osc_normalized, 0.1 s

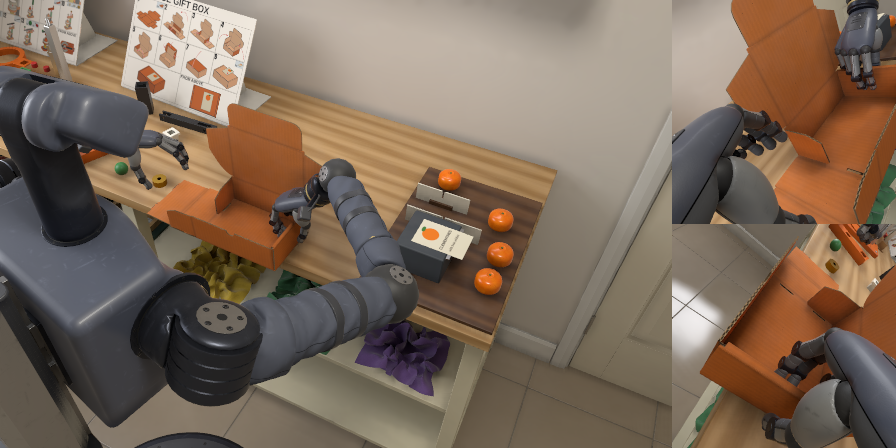R 510 68 848, -1 -1 -100, -22 98 -1, 31, tips 15 24 124, 23 70 125, 6 69 125, -10 40 66, -21 39 60. L 411 360 922, 17 -40 -90, -84 42 -34, 77, tips 15 -1 124, 21 -93 126, 4 -93 125, -13 -94 122, -27 -92 108. Base. Camera -170 -604 1815, 56 45 -70, 64 -77 2

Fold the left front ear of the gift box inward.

[0.000, 0.000, 0.000, 0.000, 0.000, 0.000, 0.37, 0.000, 0.000, 0.000, 0.000, 0.000, 0.000, 0.000, 0.000, 0.000, 0.000, 0.000, 0.000, 0.000, 0.000, 0.000, 0.000, 0.000, 0.000, 0.000, 0.000, 0.000, -0.66, -0.001, 0.011, 0.000, 0.004, -0.006, 0.000, 0.000, 0.000, 0.000, 0.000, 0.013, 0.000, 0.000, 0.000, 0.000, 0.000, 0.000, 0.000]
